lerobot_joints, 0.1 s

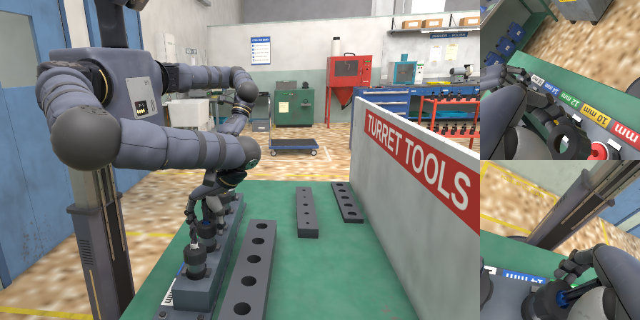R joints 76 45 -98 103 112 -86 -111, 371 -181 121, 0 1 -100, -96 27 0, 62, tips 15 8 125, 24 86 126, 6 85 126, -10 40 66, -21 39 60. L joints 86 58 -96 128 109 -56 -49, 334 117 213, 0 0 -100, 34 94 0, 42, tips 15 -14 124, 24 -71 125, 6 -71 125, -10 -43 56, -22 -41 51. Torso joints 811. Base. Camera 646 -811 494, -27 92 -29, 96 27 -4
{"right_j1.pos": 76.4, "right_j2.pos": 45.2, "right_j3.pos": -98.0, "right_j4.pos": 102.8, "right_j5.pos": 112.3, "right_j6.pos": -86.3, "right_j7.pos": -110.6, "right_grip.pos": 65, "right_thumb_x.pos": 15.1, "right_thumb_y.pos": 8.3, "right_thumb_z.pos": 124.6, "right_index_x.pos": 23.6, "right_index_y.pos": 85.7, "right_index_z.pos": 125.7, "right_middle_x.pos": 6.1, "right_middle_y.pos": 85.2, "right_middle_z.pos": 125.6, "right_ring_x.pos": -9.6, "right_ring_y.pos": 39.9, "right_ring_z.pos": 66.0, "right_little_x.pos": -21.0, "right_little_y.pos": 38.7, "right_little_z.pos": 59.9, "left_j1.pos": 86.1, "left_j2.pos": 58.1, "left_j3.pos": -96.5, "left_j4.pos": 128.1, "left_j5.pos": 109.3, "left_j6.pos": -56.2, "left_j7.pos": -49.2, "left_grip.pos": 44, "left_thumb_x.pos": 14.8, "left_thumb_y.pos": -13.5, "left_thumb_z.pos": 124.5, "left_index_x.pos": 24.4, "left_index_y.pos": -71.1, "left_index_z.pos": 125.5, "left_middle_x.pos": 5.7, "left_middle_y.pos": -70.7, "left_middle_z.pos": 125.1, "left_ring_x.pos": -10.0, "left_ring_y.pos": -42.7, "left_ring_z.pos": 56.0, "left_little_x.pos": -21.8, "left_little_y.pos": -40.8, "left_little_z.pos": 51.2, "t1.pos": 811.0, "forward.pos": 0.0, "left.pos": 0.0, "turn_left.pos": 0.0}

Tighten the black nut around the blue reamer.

{"right_j1.pos": 78.5, "right_j2.pos": 38.4, "right_j3.pos": -101.0, "right_j4.pos": 102.4, "right_j5.pos": 107.3, "right_j6.pos": -95.8, "right_j7.pos": -125.4, "right_grip.pos": 64, "right_thumb_x.pos": 14.9, "right_thumb_y.pos": 8.0, "right_thumb_z.pos": 124.5, "right_index_x.pos": 23.7, "right_index_y.pos": 85.9, "right_index_z.pos": 125.8, "right_middle_x.pos": 6.6, "right_middle_y.pos": 85.3, "right_middle_z.pos": 125.6, "right_ring_x.pos": -9.6, "right_ring_y.pos": 39.8, "right_ring_z.pos": 65.9, "right_little_x.pos": -21.3, "right_little_y.pos": 39.2, "right_little_z.pos": 59.7, "left_j1.pos": 86.1, "left_j2.pos": 58.1, "left_j3.pos": -96.4, "left_j4.pos": 128.0, "left_j5.pos": 109.4, "left_j6.pos": -56.2, "left_j7.pos": -49.3, "left_grip.pos": 29, "left_thumb_x.pos": 16.8, "left_thumb_y.pos": -34.9, "left_thumb_z.pos": 120.5, "left_index_x.pos": 22.8, "left_index_y.pos": -58.1, "left_index_z.pos": 122.5, "left_middle_x.pos": 6.4, "left_middle_y.pos": -61.8, "left_middle_z.pos": 121.6, "left_ring_x.pos": -10.3, "left_ring_y.pos": -42.1, "left_ring_z.pos": 56.0, "left_little_x.pos": -21.0, "left_little_y.pos": -40.0, "left_little_z.pos": 52.0, "t1.pos": 811.2, "forward.pos": 0.0, "left.pos": 0.0, "turn_left.pos": 0.0}
